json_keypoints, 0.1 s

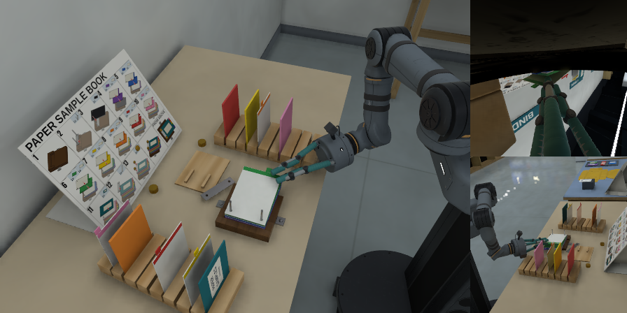R 494 31 70, 84 52 -14, -49 62 -62, 16. Base. Camera 514 709 832, 9 -69 -72, -99 -13 0
{"arm": {"points": [392.6, -31.2, 87.3, 502.5, 19.7, 81.1, 485.1, 42.0, 58.9]}, "base": [0.0, 0.0, 0.000]}

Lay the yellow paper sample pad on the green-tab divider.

{"arm": {"points": [383.9, -42.4, 87.2, 493.9, 8.5, 81.1, 476.4, 30.8, 58.9]}}
